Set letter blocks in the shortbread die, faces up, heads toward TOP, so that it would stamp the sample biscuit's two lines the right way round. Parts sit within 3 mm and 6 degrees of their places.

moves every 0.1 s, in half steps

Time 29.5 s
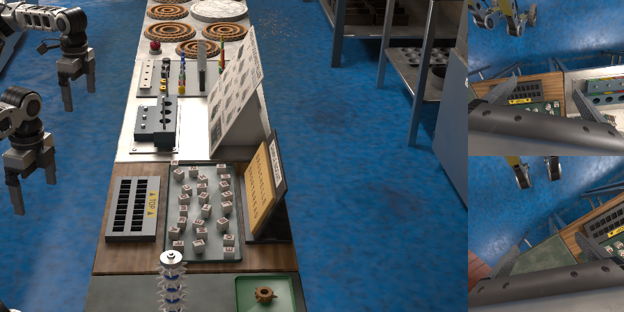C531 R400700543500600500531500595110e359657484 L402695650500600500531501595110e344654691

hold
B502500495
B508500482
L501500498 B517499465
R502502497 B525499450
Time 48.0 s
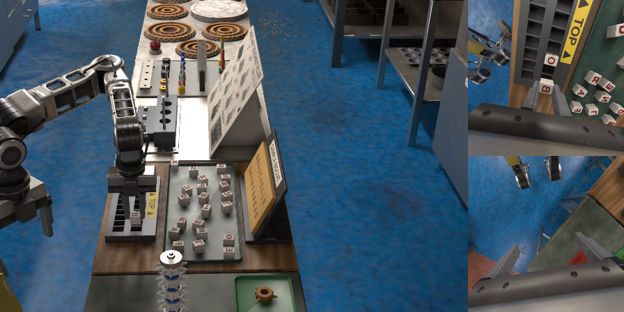C531 R404700500500600500562500578110e346657459 L444740583500600500600500505025e422676651

hold
hold
L500516500
L500528500
L500530500500498500500
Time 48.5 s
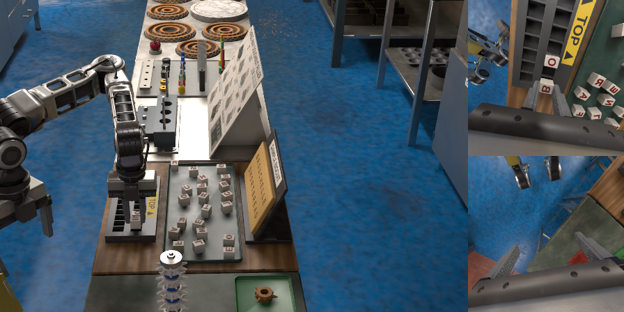C531 R404700500500600500562500578110e346657459 L444744583500600500600500505025e422676651

L500522500500496500500
L500518500500498500500
L500518500500504500500
hold
hold
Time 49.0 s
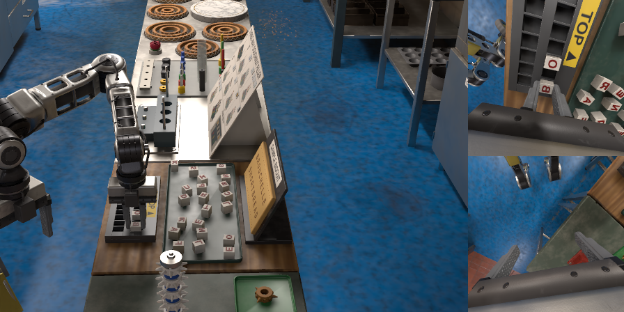C531 R404699500500600500562500578110e346657459 L444747583500600500600500505025e423675650

hold
L500504500500500500510
L500502500
L500482500
L502462501
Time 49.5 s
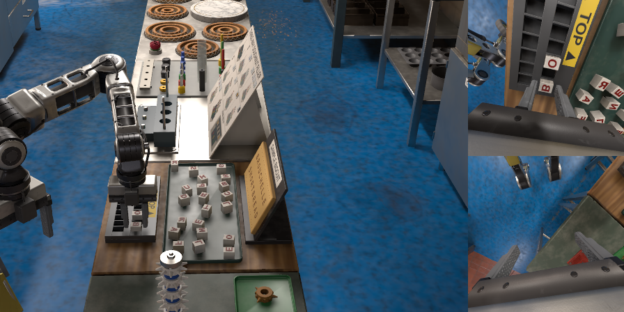C531 R404700500500600500562500578110e346657459 L444745583500600500600500505035e423675650

L511466498500504500500
L527482497500508500500
L549494495500514500500
L572498494500522500500
L582506494500526500500
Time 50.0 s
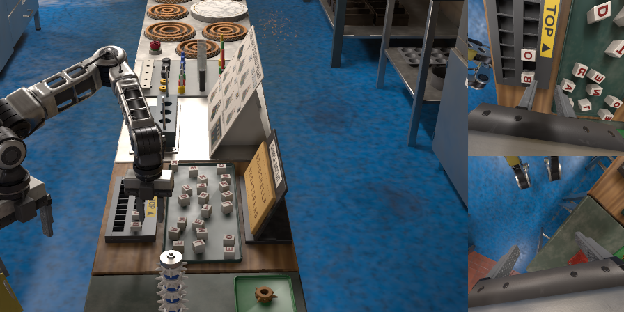C531 R404699500500600500562500578110e346657459 L456742582500600500600500492035e425668646

L579514491500524500500
L559514495500518500500
L538512497500512500500
L517508500
L506508499
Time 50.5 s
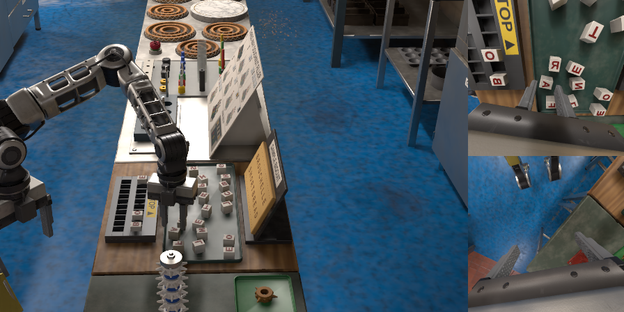C531 R404700500500600500562500578110e346657459 L467745581499600500598501480035e430664637

hold
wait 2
L499500502
L499502502
L500514500
L500526500
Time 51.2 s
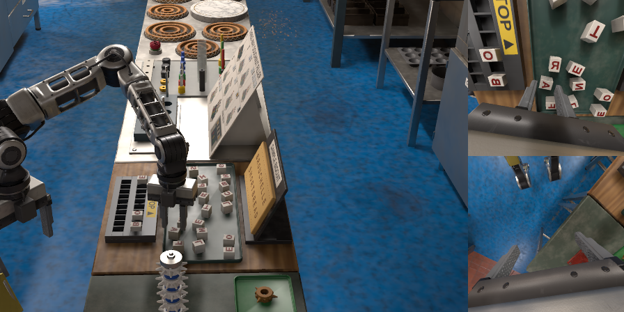C531 R404699500500600500562500578110e346657459 L467746581500600500598500480035e431664636

L500524500
L500512500
L500504500
hold
L500500500500500500465
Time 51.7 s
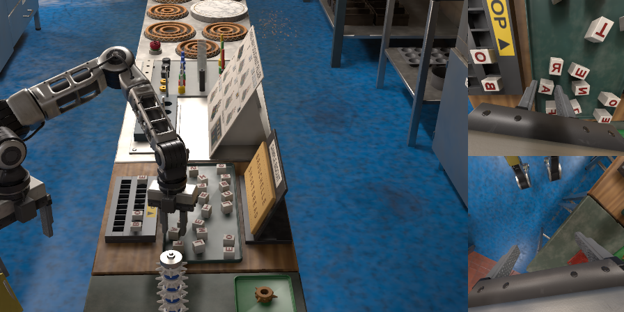C531 R404700500500600500562500578110e346657459 L467750581500600500598500480035e431665636

L500500500
hold
hold
L500496500
L500472500
L499448502
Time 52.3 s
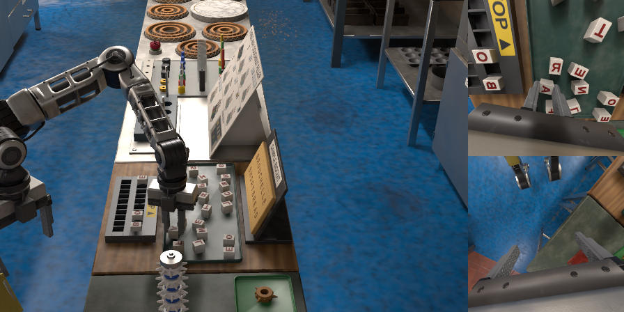C531 R404700500500600500562500578110e346657459 L467747581500600500598500480025e431664636

L492446509
L482460522500498500500
L469478544500494500500
L457492562500490500500
L453502560500490500500
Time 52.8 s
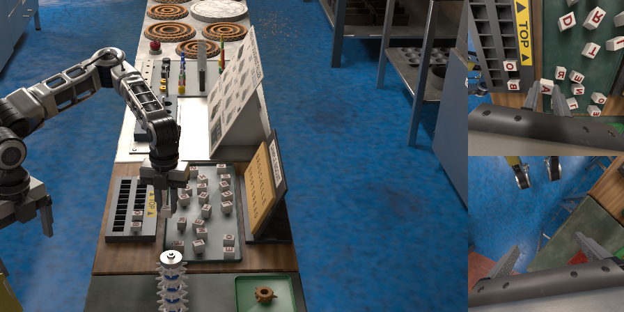C531 R404700500500600500562500578110e346657459 L461738589500600499599500484025e423674650

L459504549502492501500e456672542
L461502549502492501500e456640518
L454502563503490499500e440610517
L442502579503488499500e422584524
L433502593502488501500e404560533
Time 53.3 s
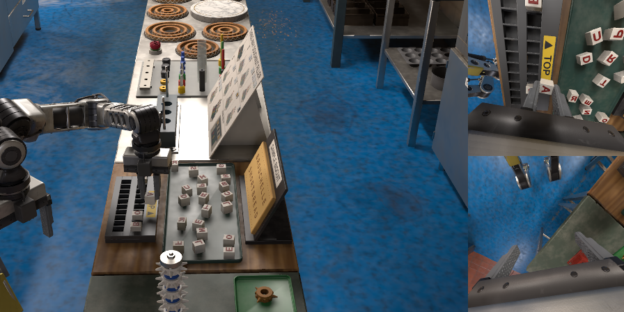C531 R404699500500600500562500578110e345657459 L449739604501600499600499492025e407710658

L430504597502486501500e391534538
L432502594503486502500e391510538
L439502584503488502500e398498531
L452502566502490501500e415496521
L466502545e442496511
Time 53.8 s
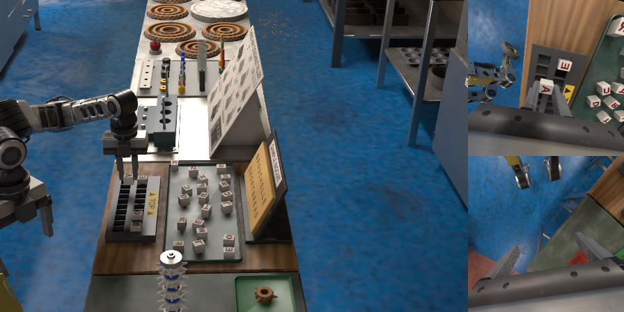C531 R404700500500600500562500578110e346657459 L433739627500600499600500503025e380715666

L482502526502498501500e468498504
L493504510e486498503
L499506502
L500504500
hold
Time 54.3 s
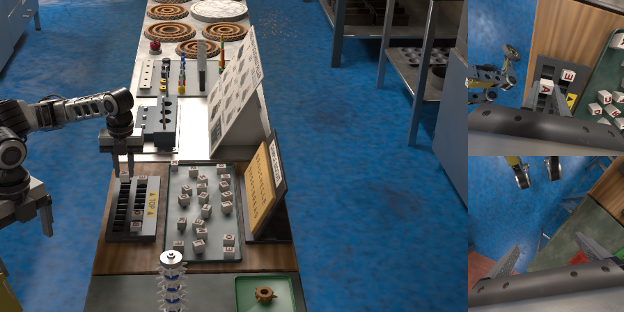C531 R404700500500600500562500578110e346657459 L431740630500600500600500504025e376714667

hold
L500514500
L500528500500498500500
L500530500500496500500
L500524500500496500500
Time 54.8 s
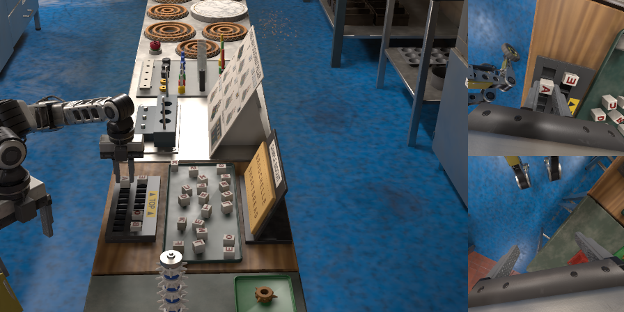C531 R404700500500600500562500578110e346657459 L431745630500600500600500506025e374715667

L500518500500500500500
L500516500500504500500
L500510500
hold
hold
L500504500500500500510
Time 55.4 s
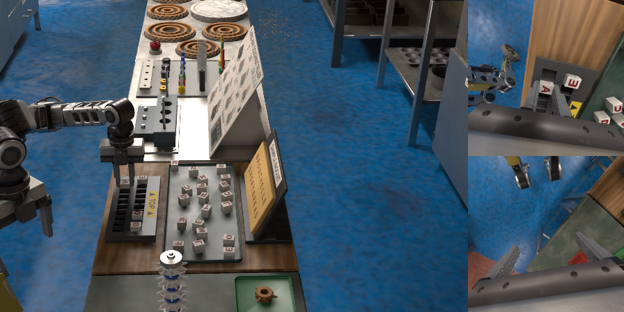C531 R404700500500600500562500578110e346657459 L431748630500600500600500504025e373716666

hold
hold
hold
L500488500
L500468500
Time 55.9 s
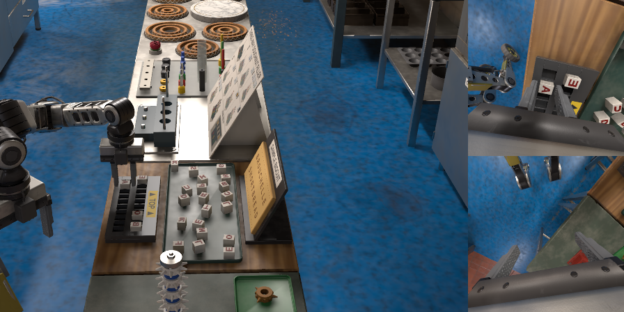C531 R404700500500600500562500578110e346657459 L431746630500600500600500504035e373716666

L507462500501504498500
L519474504500512500500
L542488510500524500500
L567496515500540500500
L591498519500556500500
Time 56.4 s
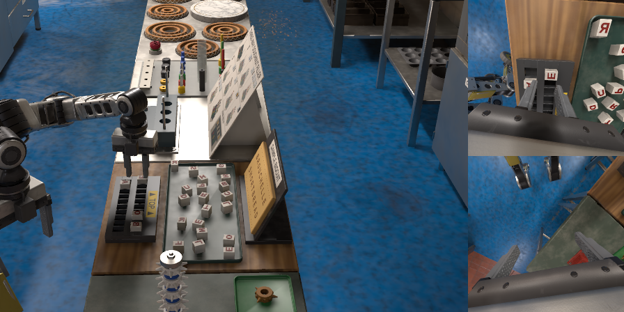C531 R404700500500600500562500578110e346657459 L442742632500600500598500482035e382712667

L609500525500568500500
L620502527500574500500
L623504527501574498500
L617508525501570498500
L603512523501564498500
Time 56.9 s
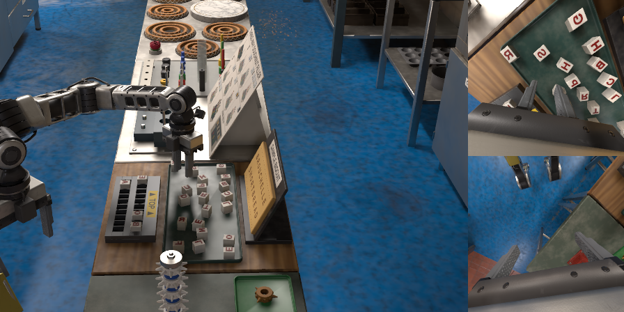C531 R404700500500600500562500578110e346656459 L472743639499600500568500426035e403699664

L581512520501550498500
L554508513501534498500
L530506506501518498500
L510508502e509504494
L502506501
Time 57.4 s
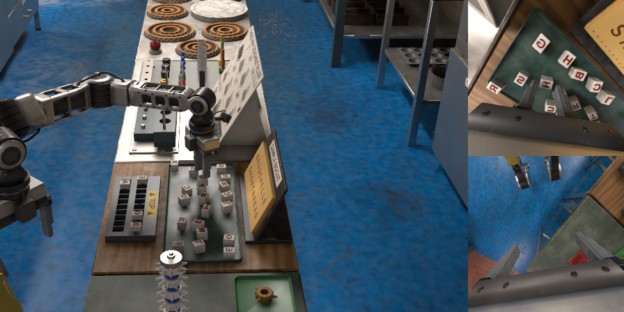C531 R404700500500600500562500578110e346657459 L482745641500600500550501414035e413692659

L500504500498500499500
hold
hold
hold
L500514500
L500526500
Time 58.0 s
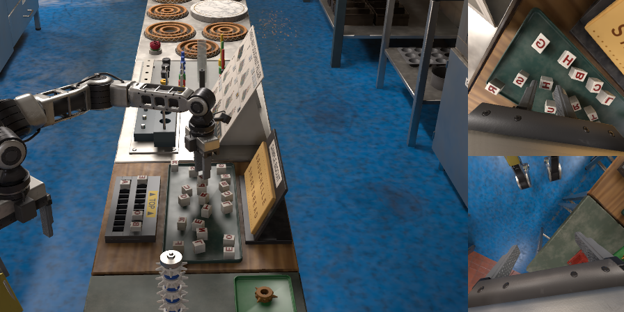C531 R404700500500600500562500578110e346657459 L482746641500600500550500413035e412693659

L500524500
L500512500500500500465
hold
L500502500
hold
L500496500
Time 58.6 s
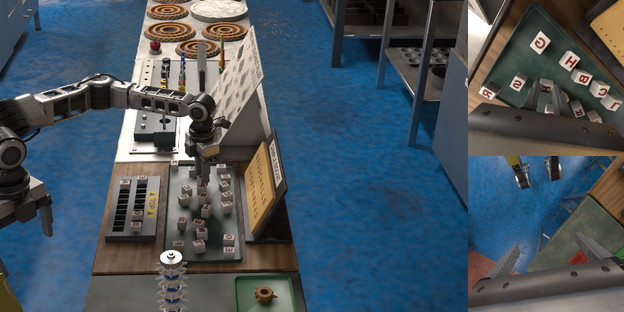C531 R404700500500600500562500578110e346657459 L482749641500600500550500413025e412693659

L500474500
L498448499
L490446493500492500500
L479460485500482500500
L457478470500466500500
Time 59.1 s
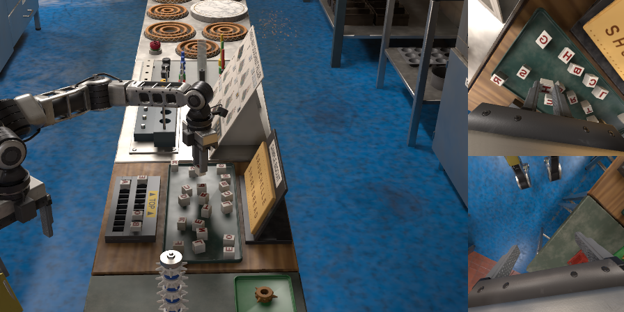C531 R404700500500600500562500578110e346657459 L480740640500600500555500417025e411695660

L439492455500452500500
L422500444500438500500e463534515
L412502434499430502500e461532514
L406502432499426502500e464532509
L407502433497426501500e471530504
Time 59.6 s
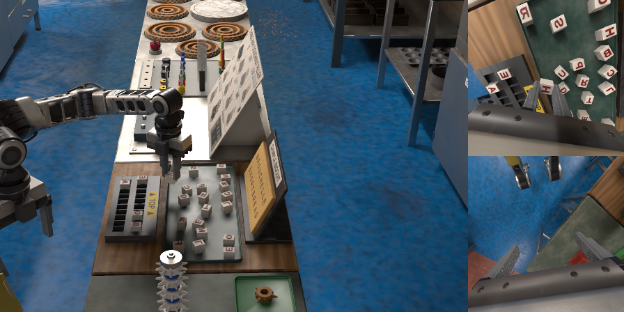C531 R404699500500600500562500578110e346657459 L460738625501600501591499459025e402704663

L414504438497432501500
L426506446499442502500
L447504461499460502500e492506502
L468504476499474502500e495494504
L485506490e497490505
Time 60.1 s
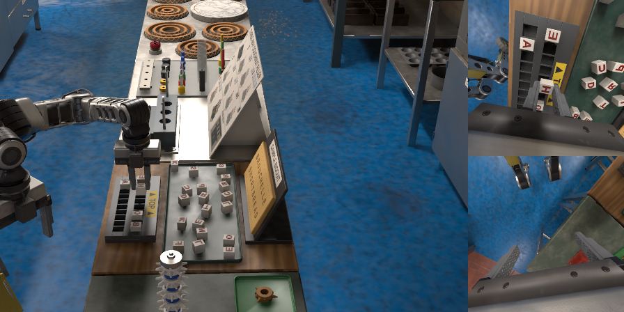C531 R404699500500600500562500578110e346657459 L443739613501600501600499503025e398707664

L495506497499496502500e497490505
Le498494503
hold
hold
L500514500
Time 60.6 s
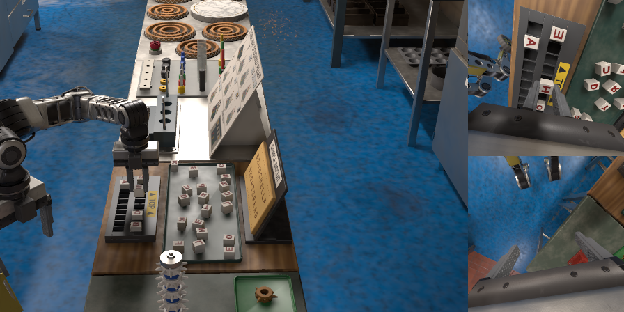C531 R404700500500600500562500578110e346657459 L442740613500600500600500505025e397706665

L500528500
L500530500500498500500
L500524500500496500500
L500520500500498500500
L500518500500504500500
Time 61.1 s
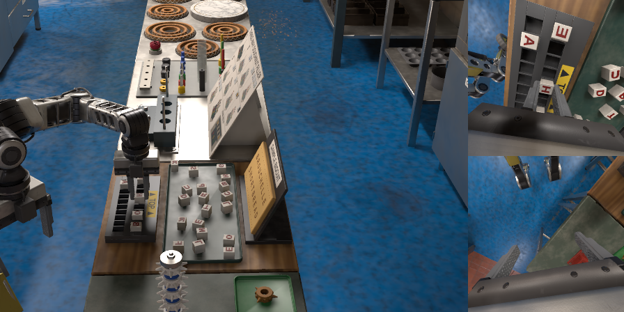C531 R404700500500600500562500578110e346657459 L443747613500600500600500506025e396707665

hold
hold
hold
L500504500500500500510
hold
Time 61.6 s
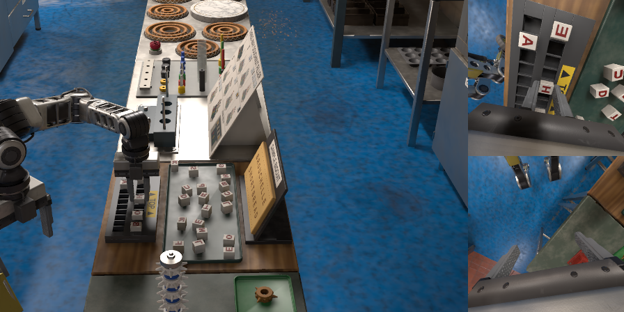C531 R404700500500600500562500578110e346657459 L442748613500600500600500504035e395707665

hold
hold
L500488500
L500468500
L509462501498496499500
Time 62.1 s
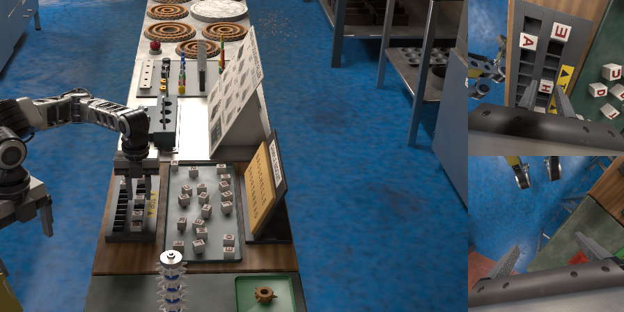C531 R404700500500600500562500578110e346657459 L442745613500600500600500504035e396707665

L520474502500492500500
L544488506500480500500
L575496511500468500500
L595504515500460500500
L602510515500458500500
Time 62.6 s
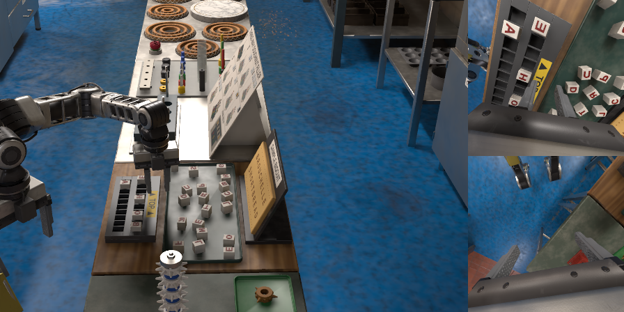C531 R404700500500600500562500578110e346657459 L457742615500600500597500526035e405701662

L586514513500462500500
L559512509499474497500
L533512506499486497500
L513510502
hold
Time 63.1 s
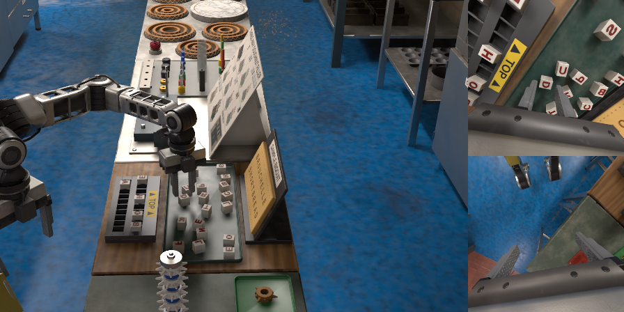C531 R404700500500600500562500578110e346657459 L471745617500600500589500545035e413694659

hold
hold
L500514500
L500528500
L500526500
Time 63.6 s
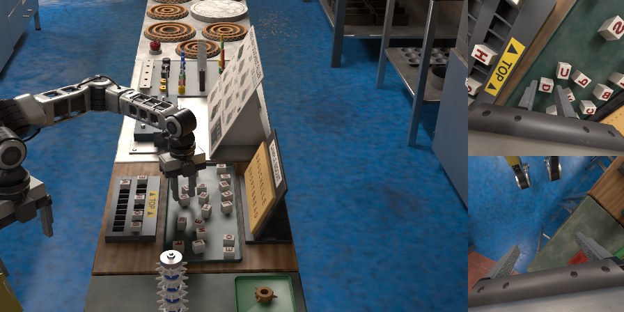C531 R404700500500600500562500578110e346657459 L471749617500600500589500545035e412694659

L500514500500500500465
hold
hold
hold
L500496500
L500474500
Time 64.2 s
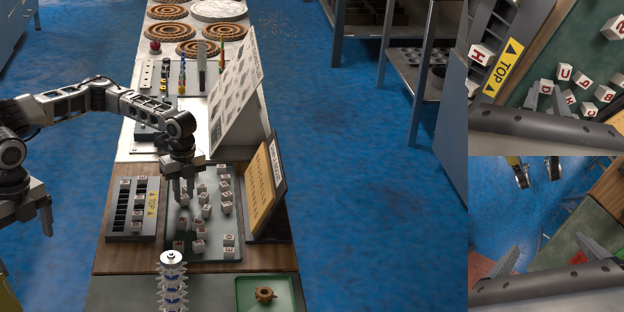C531 R404700500500600500562500578110e346657459 L471749617500600500589500545025e412694659

L500448500500498500500
L495446504500490500500e499494502
L487458505500476500500
L475480512500452500500
L464492517500430500500
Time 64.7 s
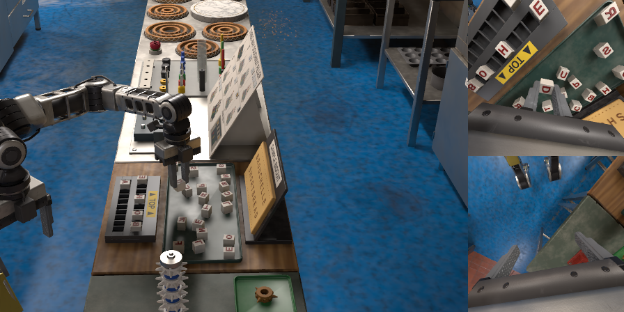C531 R404700500500600500562500578110e346656459 L467739619501600500575500566025e410696660

L454500521499412502500
L450500523499402502500e459542513
L446502526500396500500e455540512
L446502526500394500500e449536513
L446500526500392500500e448524515
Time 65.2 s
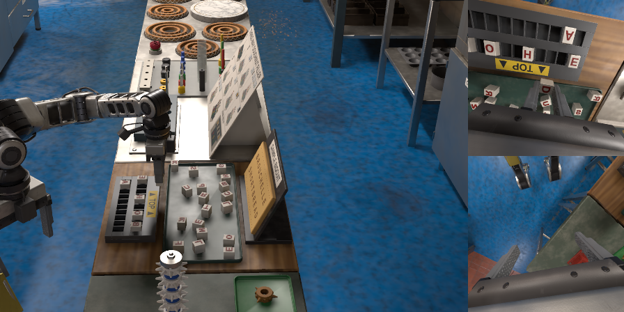C531 R404699500500600500562500578110e346657459 L454739625501600500493500600025e399707664

L446500526499392502500e448522512
L444502524499394502500e447526510
L446502526500394500500e444518510
L446502526500394500500e441520508
L447502524498396499500e442518503
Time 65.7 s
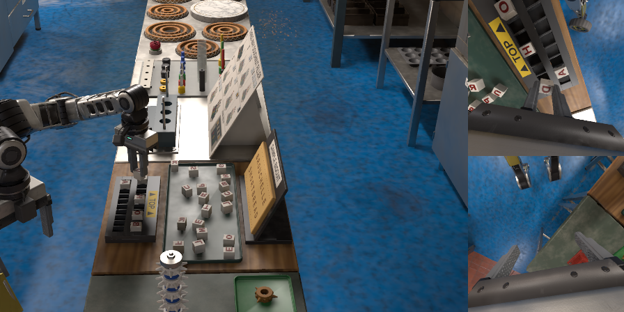C531 R404699500500600500562500578110e346657459 L439739632500600500414500551025e384712666

L452502523498404499500e444514503
L459502520499418502500e453506504
L471502514499442502500e467502502
L481502506500464500500e477500501
L491504503500482500500
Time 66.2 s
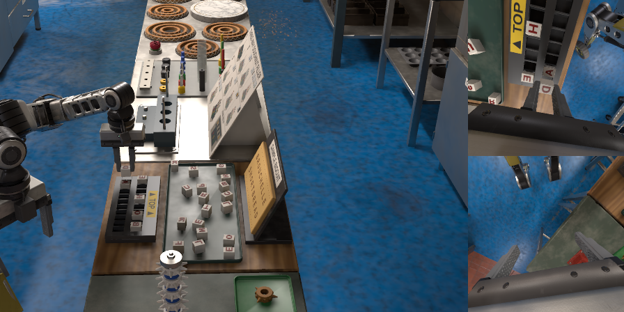C531 R404699500500600500562500578110e346656459 L431739636500600500400500496025e373714667

L497506501
L502504501
hold
L500500500
hold
L500502500
L500514500
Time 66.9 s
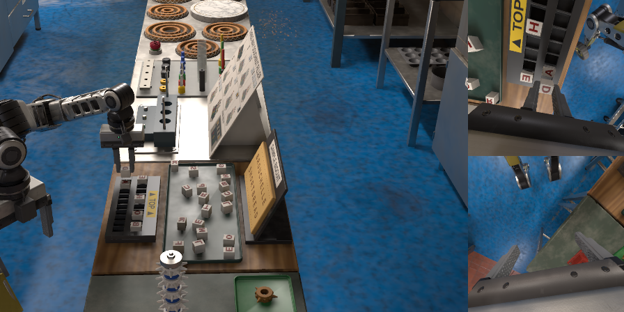C531 R404700500500600500562500578110e346657459 L431740636500600500400500496025e372715667

L500528500
L499530502500498500500
L500524500500496500500
L500518500
L500518500500502500500
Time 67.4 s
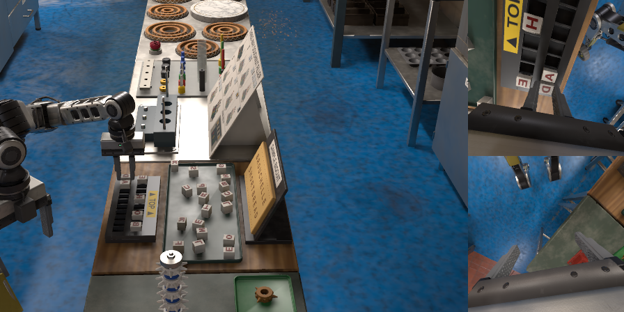C531 R404700500500600500562500578110e346657459 L430747636500600500400500494025e370716666

L500510500500504500500
hold
hold
L500504500500500500510
L500500500
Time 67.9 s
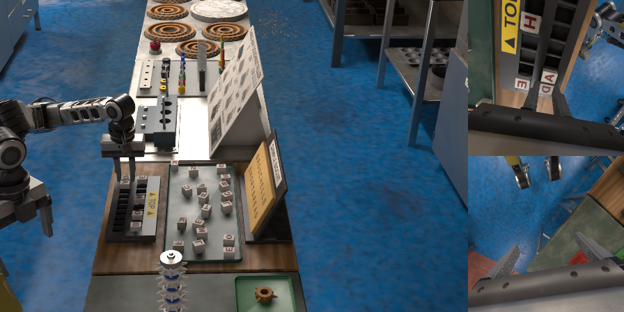C531 R404700500500600500562500578110e346657459 L430748636500600500400500496035e369716666

L502482501
L502464501
L509466504500498500500
L525480510
L549492517500496500500
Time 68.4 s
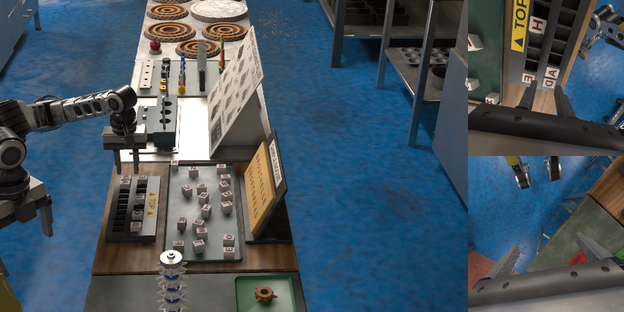C531 R404700500500600500562500578110e346657459 L433742637500600500400500495035e374715667

L571498525500496500500
L589500533500494500500e564470503
L600500538500494500500e570462500
L605502539501494498500e574462495
L603506537501494498500e573462490
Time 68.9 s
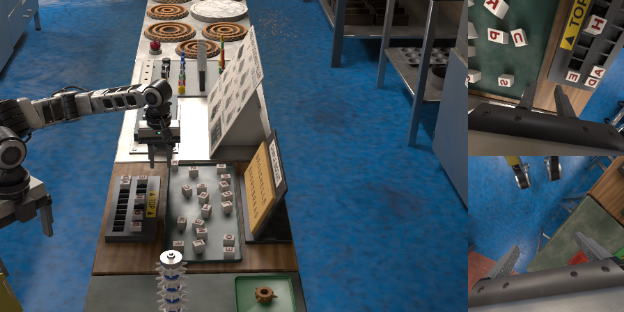C531 R404700500500600500562500578110e346657459 L456742645499600500401499490035e391707667

L595510535501494498500
L583512531501494498500
L560512522
L537508513
L515508506
